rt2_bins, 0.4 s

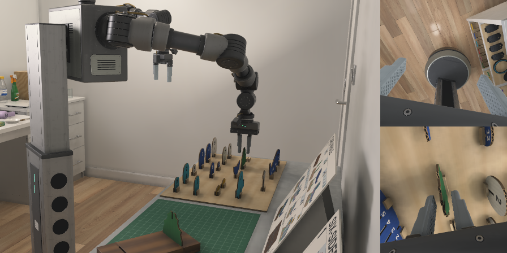R 566 -362 81, 0 0 -100, -58 82 0, 24. L 500 168 333, 0 0 -100, 0 -100 0, 110. Base. Camera -604 -1583 515, 58 79 -20, 81 -59 3

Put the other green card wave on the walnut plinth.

0 128 128 128 128 128 128 254 128 128 128 128 128 128 0 128 128 128
